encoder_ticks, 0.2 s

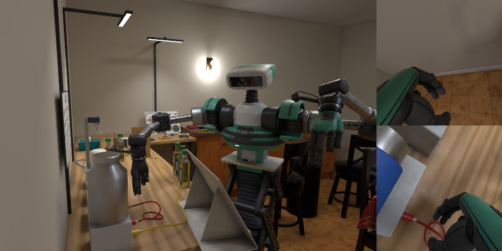R joints 81 50 -85 80 -97 92 -20, 533 -291 110, 29 40 -87, -58 -65 -49, 31, tips 15 24 124, 24 69 125, 6 70 125, -10 40 66, -22 39 59. L joints 72 86 -43 115 82 -82 29, 445 374 355, 0 0 -100, -100 -3 0, 32, tips 15 -23 124, 24 -70 125, 6 -70 125, -10 -40 66, -22 -40 60. Torso joints 334. Base. Camera 1226 476 547, -80 -58 -15, -59 81 1
2968,2621,1077,2959,945,3099,1821,31,15,24,124,24,69,125,6,70,125,-10,40,66,-22,39,59,2862,3029,1556,3353,2976,1120,2380,32,15,-23,124,24,-70,125,6,-70,125,-10,-40,66,-22,-40,60,334,0,0,2048

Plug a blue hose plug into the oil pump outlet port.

2972,2652,1068,2975,926,3101,1753,31,14,23,124,24,69,125,6,70,125,-10,41,66,-21,39,60,2862,3028,1556,3354,2976,1119,2382,32,15,-23,124,24,-70,125,6,-70,125,-10,-40,66,-21,-40,60,334,0,0,2048
